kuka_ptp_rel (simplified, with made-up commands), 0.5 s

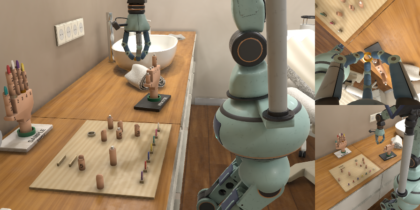R joints 1 -3 118 1 57 70, 359 0 238, 1 2 -100, 32 -95 -1, 22, tips 0 -19 146, 17 10 147, -17 10 146. Torso joints 272. Base. Camera 150 1108 482, 12 -93 -36, -99 -12 -1

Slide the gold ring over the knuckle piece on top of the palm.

PTP_REL {A1 19.14, A2 -0.08, A3 -0.48, A4 3.17, A5 1.20, A6 -20.64}
GRIP(7.4)
